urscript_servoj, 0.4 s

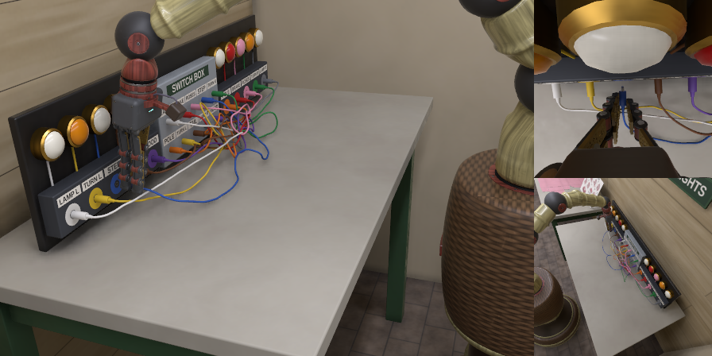R joints -26 37 18 61 -6 54 29, 749 318 876, 19 0 -98, 0 -100 0, 12. Torso joints 97. Base. Camera 127 1161 1331, 35 -84 -42, -93 -37 -4
servoj([-0.4453, 0.6431, 0.3200, 1.0659, -0.1062, 0.9348, 0.5054])
rq_move(231)
set_torso([0.097])
set_base([0.000, 0.000, 0.0000])

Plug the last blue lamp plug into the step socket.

servoj([-0.4428, 0.6480, 0.3229, 1.0638, -0.1062, 0.9240, 0.5042])
rq_move(242)
set_base([0.000, 0.000, 0.0004])
